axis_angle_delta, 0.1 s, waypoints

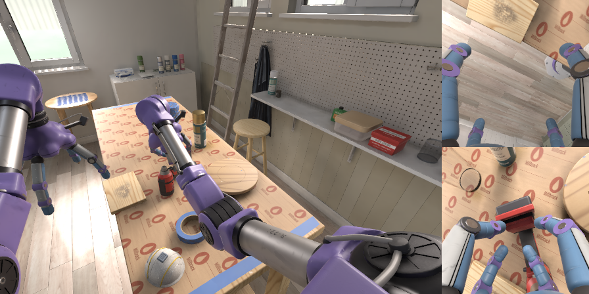R 799 -365 1046, 32 -31 -89, -80 41 -43, 51, tips 0 -37 180, 53 9 186, 0 34 179, -33 0 179. L 737 6 1139, 0 0 -100, -42 -91 0, 195, tips 0 110 179, 110 0 179, 0 -110 179, -110 0 179. Camera 90 -56 1551, 66 -52 -54, -62 -78 0

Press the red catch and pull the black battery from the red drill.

right position: -0.1 -0.1 1.5; rotation: -0.53 0.81 -0.25 6.3; gripper: 4.9; thumb: 0.0 0.3 -0.1; index: -1.6 -0.7 -0.5; middle: 0.0 0.0 0.0; ring: 0.0 0.0 0.0
left position: 0.0 0.1 0.0; rotation: -0.58 -0.09 0.81 0.1
